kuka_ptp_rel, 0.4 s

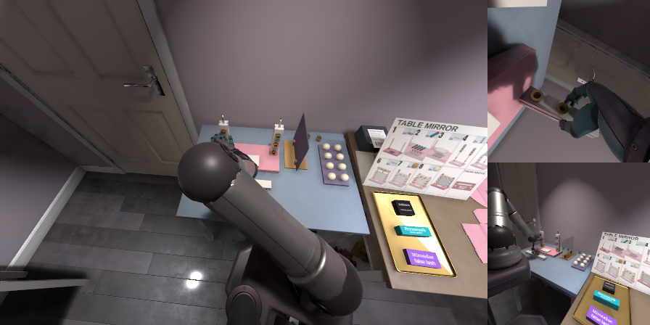R joints -79 55 -35 114 -4 -62 -52, 456 448 128, 93 28 -24, -29 96 0, 30, tips 15 24 124, 23 69 126, 6 69 126, -10 43 56, -22 41 51. Torso joints 634. Base. Camera 5 181 745, 49 19 -85, 36 -93 0

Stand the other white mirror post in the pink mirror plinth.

GRIP(38.3)
SET_thumb({thumb_x -3.3, thumb_y -36.6, thumb_z 11.4})
SET_index({index_x 0.6, index_y 23.4, index_z 5.9})
SET_middle({middle_x 0.4, middle_y 23.2, middle_z 7.5})
